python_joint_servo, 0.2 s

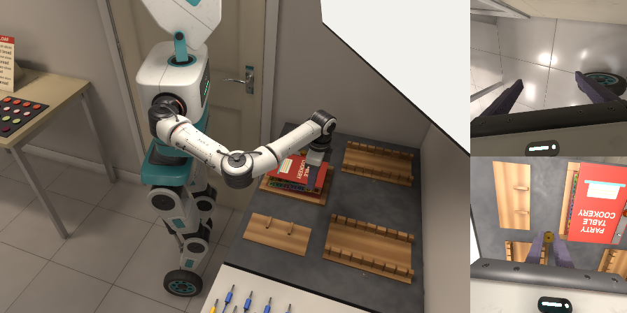R joints 85 40 -78 82 -95 98 -121, 537 -250 977, 0 0 -100, 33 95 0, 23. L joints -24 20 -50 32 35 -17 -70, -180 325 394, -34 0 -94, 94 3 -34, 128. Torso joints 387. Base. Camera 359 -1116 1860, -7 74 -67, 100 8 -2
right.servo_j([1.488, 0.706, -1.363, 1.424, -1.655, 1.716, -2.104])
right.gripper.move(0.023)
left.servo_j([-0.418, 0.354, -0.879, 0.556, 0.618, -0.289, -1.225])
left.gripper.move(0.128)
torso.move(0.387)
base.move(0.000, 0.000, 0.000)

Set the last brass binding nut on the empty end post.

right.servo_j([1.510, 0.556, -1.374, 1.329, -1.660, 1.721, -2.231])
right.gripper.move(0.000)
left.servo_j([-0.417, 0.353, -0.879, 0.555, 0.619, -0.288, -1.226])
